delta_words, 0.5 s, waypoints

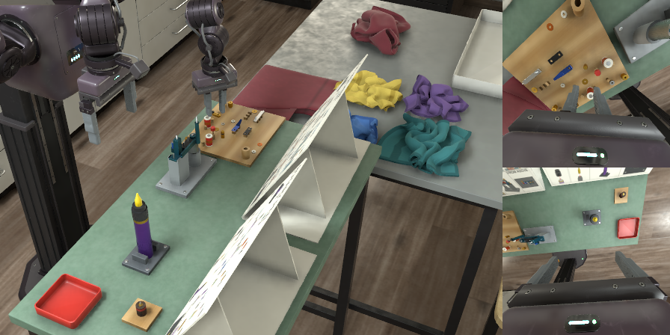R -268 719 1020, 0 100 0, -44 0 -90, 110. L -93 966 1426, -1 100 0, -91 -1 -42, 27. Base. Camera 1047, 0 63 77, 100 0 0

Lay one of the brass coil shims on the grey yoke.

R left 1 near 1 L right 1 down 63 away 1 cw 1 B500500500
